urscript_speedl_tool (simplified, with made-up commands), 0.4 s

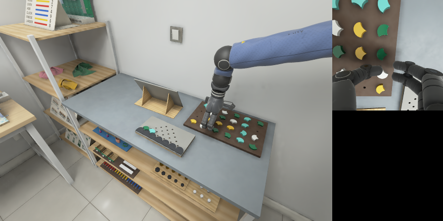R 226 572 597, -3 100 -4, -54 -5 -84, 22, tips 0 -23 159, 15 21 161, -15 21 160. Camera 629, 0 62 78, 100 0 0

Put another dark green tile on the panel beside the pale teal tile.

speedl(in_tool([0.056, -0.041, 0.010, 0.00, 0.00, 0.00]), a=5)
rq_move(218)
set_thumb([0.000, 0.000, 0.000])
set_index([0.000, 0.000, 0.000])
set_middle([0.000, 0.000, 0.000])
